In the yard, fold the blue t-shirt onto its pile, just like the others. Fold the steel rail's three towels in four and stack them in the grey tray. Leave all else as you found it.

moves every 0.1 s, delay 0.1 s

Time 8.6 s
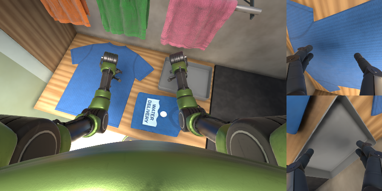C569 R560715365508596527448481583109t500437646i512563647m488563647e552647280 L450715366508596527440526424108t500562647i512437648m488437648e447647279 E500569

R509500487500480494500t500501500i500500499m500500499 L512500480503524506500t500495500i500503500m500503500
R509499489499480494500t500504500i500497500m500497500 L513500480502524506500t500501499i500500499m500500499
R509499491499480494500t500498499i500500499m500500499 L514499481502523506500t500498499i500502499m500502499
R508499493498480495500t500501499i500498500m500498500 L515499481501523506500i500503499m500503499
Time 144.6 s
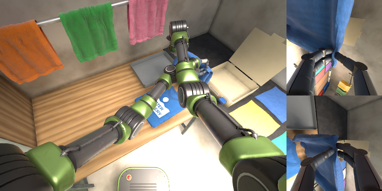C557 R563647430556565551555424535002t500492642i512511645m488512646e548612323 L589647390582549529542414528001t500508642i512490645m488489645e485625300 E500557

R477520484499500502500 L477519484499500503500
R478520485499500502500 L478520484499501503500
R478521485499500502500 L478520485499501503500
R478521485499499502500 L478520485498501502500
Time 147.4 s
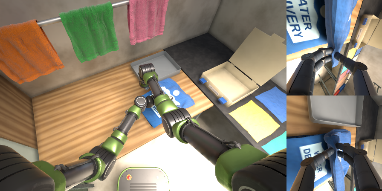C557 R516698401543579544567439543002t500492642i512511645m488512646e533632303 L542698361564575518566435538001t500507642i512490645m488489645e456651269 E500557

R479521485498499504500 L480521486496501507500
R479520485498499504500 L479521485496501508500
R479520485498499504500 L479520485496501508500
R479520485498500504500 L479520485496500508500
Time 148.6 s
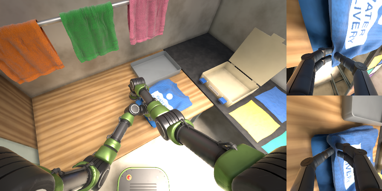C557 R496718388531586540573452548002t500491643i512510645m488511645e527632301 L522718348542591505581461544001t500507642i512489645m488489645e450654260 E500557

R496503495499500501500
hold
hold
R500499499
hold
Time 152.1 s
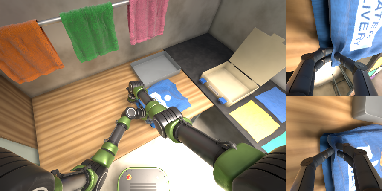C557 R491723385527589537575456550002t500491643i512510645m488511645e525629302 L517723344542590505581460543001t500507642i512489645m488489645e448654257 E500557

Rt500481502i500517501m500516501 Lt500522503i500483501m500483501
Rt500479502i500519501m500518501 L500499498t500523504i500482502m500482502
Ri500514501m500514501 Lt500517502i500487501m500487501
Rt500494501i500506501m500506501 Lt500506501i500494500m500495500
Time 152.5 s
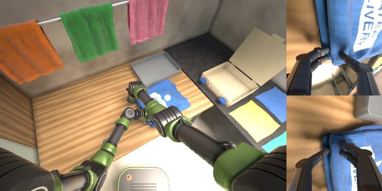C557 R490724384526589537575458550031t500475645i512523646m488523646e525629303 L516724344543590505580459543031t500524645i512476646m488476646e448654256 E500557

Rm500502500
hold
Rt500501500
R500498498 L500499499
Li500501500
L499498498
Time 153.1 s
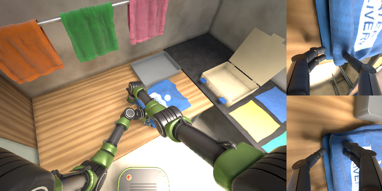C557 R490724384526589536575458550042t500470646i512529647m488529647e525629303 L516724344543590505580459543042t500530646i512470646m488471646e448654256 E500557

R500498498
R499498498
L499499499
R499498498 L499499498
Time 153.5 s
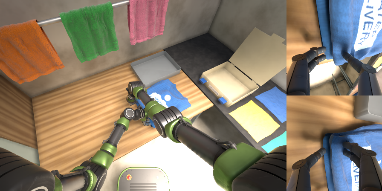C557 R490723384526589536575458550042t500470646i512529647m488529647e525629303 L516723344543590505580459543042t500530646i512471646m488471646e448655256 E500557

R500498498
R500498497 L499499498
R500498497
R499497498 L499498498
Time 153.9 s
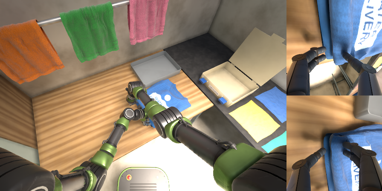C557 R490723384526589536575458550042t500470646i512529647m488529647e525629302 L515723343543590505580459543042t500530646i512471646m488471646e448655255 E500557

R498493498 L498493498
R497488497 L497488497
R496481495 L496481496
R494474494 L494475494
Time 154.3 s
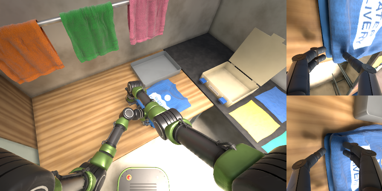C557 R489721383526589536575458550042t500470646i512529647m488529647e525631301 L514721343543590505580459543042t500530646i512471646m488471646e447655254 E500557

R491469492 L491469493
R487464490 L487465490
R481462486 L480462486
R474461482 L474462482
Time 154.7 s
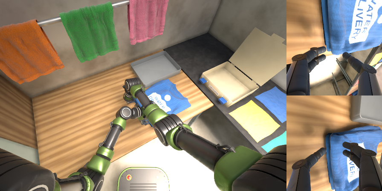C557 R486711381526589537575458550042t500470646i512529647m488529647e526635296 L511711341543590505580459543042t500530646i512471646m488471646e445655250 E500557

R468466477 L468466478
R466471477 L467472477
R475481482 L475481482
hold
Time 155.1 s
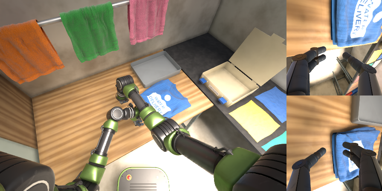C557 R476701375526589537575458550042t500470646i512529647m488529647e523636292 L501701335543590506580459543042t500530646i512471646m488471646e443655241 E500557

R496496496
hold
hold
hold
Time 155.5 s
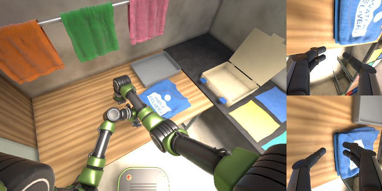C557 R474699374526589536575458550042t500470646i512529647m488529647e522636291 L499699333543590505580459543042t500530646i512471646m488471646e442655238 E500557

R502499504503499501500t500496500i500504500m500504500 L498500501504501502500t500504500i500496500m500496500
R505500511505498501500 L494500503508501505500
R510500521509496502500m500503500 L490500507513502508500
R514501528512495503500 L488500510517503511500
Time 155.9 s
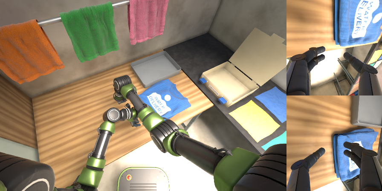C557 R474699376525588540575457550048t500467646i512532647m488532646e522637291 L498699334541591509582459541048t500533646i512468646m488468646e442655238 E500557

R517500532514494503500 L486500513520504513500
R518499532514494503500 L486499515521504514500
R518497531515494503500 L486496516521504515500
R519496529515494502500 L485494516521504515500
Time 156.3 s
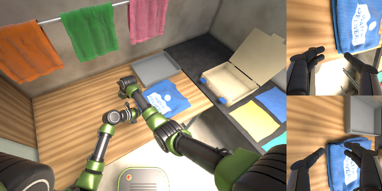C557 R479699386519582553573452548049t500466646i512533647m488533646e526638291 L493700339529592528589464529049t500534646i512468646m488468646e441654235 E500557

R519495526515494501500 L485492517521504516500
R519494523515494501500 L485491517521504516500
R518492519515494501500 L486489517520504516500
R519491516515494500500 L486488517520505516500
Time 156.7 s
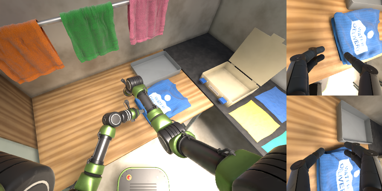C557 R485698395514573567571445544049t500466646i512533647m488533646e530640290 L488697345515587548595474517049t500534646i512468646m488468646e440654232 E500557

R519489511515494499500 L486486517520505516500
R519488508515494499500 L486484517520505516500
R519486505516494498500 L486483516519505517500
R518485502516494498500 L487481516519505517500
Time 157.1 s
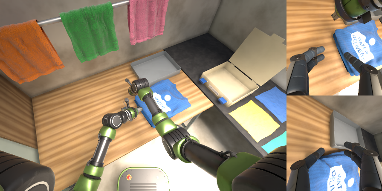C557 R491694400509561579568438540049t500466646i512533647m488533646e534644285 L483693352504576565599489507049t500534646i512468646m488468646e440654231 E500557

R518484499515495497500 L487480516519505517500
R518483496515495497500 L488479516519505517500
R518482493515495497500 L489478515518506518500
R518481490515495496500 L489477514518506518500
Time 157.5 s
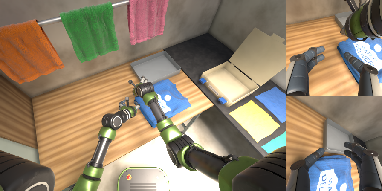C557 R496689400506546588564430533049t500466646i512533647m488533646e539648278 L478686358495560580600506501049t500534646i512468646m488468646e439654230 E500557

R518480487515496496500 L490476514518505518500
R518479485515496495500 L491475513518505518500
R518478483515496495500 L492474512518505518500
R518477481515496494500 L493474511517505519500
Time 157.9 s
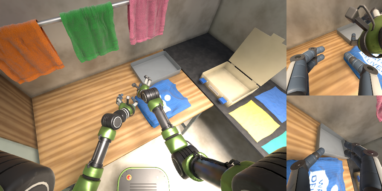C557 R502682396503531595558422524049t500466646i512533647m488533646e544651269 L475678363491542590596526498049t500534646i512468646m488468646e439654230 E500557

R518476480516497494500 L494473510517505519500
R518476479515497494500 L495473509517505519500
R518475478515497493500 L497472508517505519500
R519474478515497493500 L498472506517505519500
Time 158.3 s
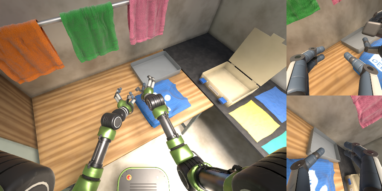C557 R507675390501515599552416512049t500466646i512533647m488533646e548654259 L473669367490521597589546499049t500534646i512468646m488468646e439654230 E500557

R519474477515497492500 L499472504516505520500
R519473477515497492500 L500472503516505520500
R519473477515498492500 L501473502516505520500
R519472478515498491500 L503473501516505520500
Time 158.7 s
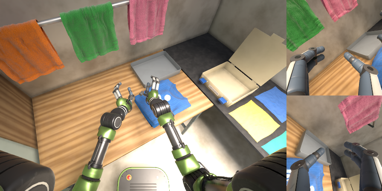C557 R513666383498499600544410500049t500466646i512533647m488533646e553655248 L472660369493501600577564505049t500534646i512468646m488468646e439654230 E500557

R519472478514499491500 L504474500515505520500
R519472479514499491500 L505473498515505520500
R519472479514499491500 L506474497515504520500
R520471479514499490500 L507474495516504521500
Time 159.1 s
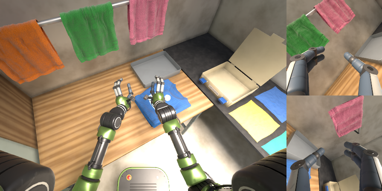C557 R519657377495484599535407487049t500466646i512533647m488533646e556655239 L474651369500483599561578513049t500534646i512468646m488468646e439653229 E500557

R519471479514499490500 L509476494515504521500
R519470480514500489500 L509477493515504521500
R519471481514500489500 L510478492515504521500
R519470481513500489500 L511478491515504521500
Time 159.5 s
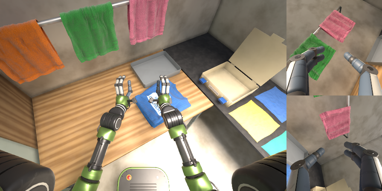C557 R525647370491470595525407473049t500466646i512533647m488533646e558654231 L477643368511468594543587525049t500534646i512468646m488468646e438653229 E500557

R519470481513500489500 L512479490514503521500
R518471481513501489500 L512480489514503520500
R515475483511501490500 L510484489512502518500
R511480487509501492500 L508488491510502514500
